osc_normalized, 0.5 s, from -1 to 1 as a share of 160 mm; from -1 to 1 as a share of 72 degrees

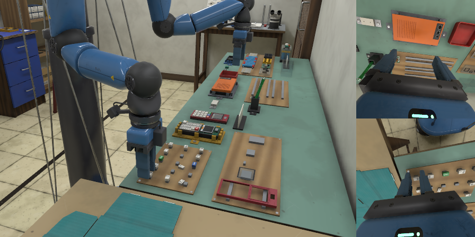R 330 -330 24, 0 0 -100, -5 100 0, 23. L 407 383 137, 0 0 -100, 0 100 0, 94. Base. Camera 608 -871 440, -31 85 -42, 93 35 2

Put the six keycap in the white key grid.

[0.000, 0.000, 0.000, 0.000, 0.000, 0.000, 0.99, 0.000, 0.000, 0.000, 0.000, 0.000, 0.000, -1.00, 0.000, 0.000, 0.000]
